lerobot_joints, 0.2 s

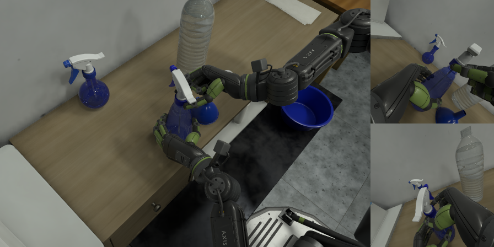R joints 74 18 -90 105 10 -63 150, 540 113 173, 35 80 -49, 92 -40 0, 19, tips 15 24 125, 15 70 125, 6 45 62, -10 43 56, -22 41 51. L joints 13 36 -38 112 -21 -36 138, 539 119 80, 61 -75 -26, -78 -63 0, 60, tips 16 -11 124, 21 -85 125, 5 -87 125, -13 -88 122, -27 -85 109. Torso joints 342. Camera 270 489 762, 31 -46 -83, -74 -67 9
{"right_j1.pos": 74.4, "right_j2.pos": 18.4, "right_j3.pos": -90.2, "right_j4.pos": 104.8, "right_j5.pos": 9.6, "right_j6.pos": -62.7, "right_j7.pos": 150.5, "right_grip.pos": 20, "right_thumb_x.pos": 14.8, "right_thumb_y.pos": 23.7, "right_thumb_z.pos": 124.6, "right_index_x.pos": 15.5, "right_index_y.pos": 70.4, "right_index_z.pos": 125.2, "right_middle_x.pos": 6.4, "right_middle_y.pos": 44.6, "right_middle_z.pos": 62.5, "right_ring_x.pos": -10.2, "right_ring_y.pos": 42.6, "right_ring_z.pos": 55.8, "right_little_x.pos": -21.8, "right_little_y.pos": 41.5, "right_little_z.pos": 51.1, "left_j1.pos": 12.8, "left_j2.pos": 35.5, "left_j3.pos": -37.7, "left_j4.pos": 111.6, "left_j5.pos": -20.8, "left_j6.pos": -35.6, "left_j7.pos": 138.5, "left_grip.pos": 63, "left_thumb_x.pos": 15.5, "left_thumb_y.pos": -11.3, "left_thumb_z.pos": 124.4, "left_index_x.pos": 20.7, "left_index_y.pos": -85.3, "left_index_z.pos": 125.4, "left_middle_x.pos": 5.0, "left_middle_y.pos": -87.4, "left_middle_z.pos": 125.4, "left_ring_x.pos": -12.9, "left_ring_y.pos": -88.2, "left_ring_z.pos": 121.5, "left_little_x.pos": -27.3, "left_little_y.pos": -84.8, "left_little_z.pos": 109.4, "t1.pos": 342.4}

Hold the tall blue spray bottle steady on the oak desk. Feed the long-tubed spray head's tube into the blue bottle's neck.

{"right_j1.pos": 74.3, "right_j2.pos": 18.3, "right_j3.pos": -90.2, "right_j4.pos": 104.6, "right_j5.pos": 9.6, "right_j6.pos": -62.6, "right_j7.pos": 150.5, "right_grip.pos": 29, "right_thumb_x.pos": 14.8, "right_thumb_y.pos": 15.7, "right_thumb_z.pos": 124.6, "right_index_x.pos": 14.4, "right_index_y.pos": 78.4, "right_index_z.pos": 125.2, "right_middle_x.pos": 6.4, "right_middle_y.pos": 43.6, "right_middle_z.pos": 67.5, "right_ring_x.pos": -10.2, "right_ring_y.pos": 42.6, "right_ring_z.pos": 58.8, "right_little_x.pos": -21.8, "right_little_y.pos": 40.5, "right_little_z.pos": 53.1, "left_j1.pos": 12.7, "left_j2.pos": 35.4, "left_j3.pos": -37.7, "left_j4.pos": 111.5, "left_j5.pos": -20.8, "left_j6.pos": -35.7, "left_j7.pos": 138.5, "left_grip.pos": 47, "left_thumb_x.pos": 14.9, "left_thumb_y.pos": -30.5, "left_thumb_z.pos": 121.6, "left_index_x.pos": 19.5, "left_index_y.pos": -76.3, "left_index_z.pos": 125.6, "left_middle_x.pos": 5.4, "left_middle_y.pos": -80.8, "left_middle_z.pos": 125.2, "left_ring_x.pos": -13.2, "left_ring_y.pos": -84.4, "left_ring_z.pos": 121.6, "left_little_x.pos": -27.3, "left_little_y.pos": -84.8, "left_little_z.pos": 109.4, "t1.pos": 342.4}
